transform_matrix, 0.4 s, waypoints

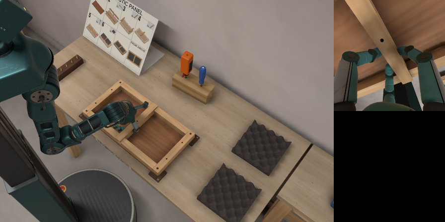R 332 6 50, 8 -2 -100, -63 -78 -4, 35, tips 0 -24 152, 24 14 155, -22 13 151. Base. Camera 101 -745 1351, 26 48 -84, 87 -48 0
matrix: 0.772 -0.630 0.084 0.332 -0.630 -0.776 -0.023 0.006 0.080 -0.035 -0.996 0.050; gripper: 0.035; thumb: 0.000 -0.024 0.152; index: 0.024 0.014 0.155; middle: -0.022 0.013 0.151
base: 0.000 0.000 0.000

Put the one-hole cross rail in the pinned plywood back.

matrix: 0.771 -0.630 0.097 0.332 -0.631 -0.776 -0.019 0.006 0.087 -0.046 -0.995 0.043; gripper: 0.020; thumb: 0.000 -0.026 0.151; index: 0.020 0.012 0.153; middle: -0.023 0.013 0.150
